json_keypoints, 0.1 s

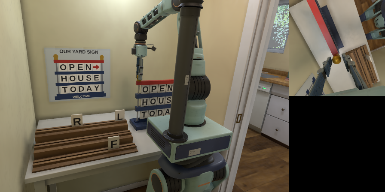R 485 56 347, 0 -1 -100, -99 14 0, 42. Base. Camera -571 482 572, 87 -39 -30, -39 -92 6
{"arm": {"points": [485.2, 56.8, 467.4, 515.5, 51.3, 347.3, 453.9, 60.0, 347.5]}, "base": [0.0, 0.0, 0.000]}

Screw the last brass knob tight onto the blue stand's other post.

{"arm": {"points": [484.7, 56.9, 466.4, 514.3, 65.2, 346.3, 455.1, 46.1, 346.5]}, "base": [-0.1, 0.2, 0.000]}
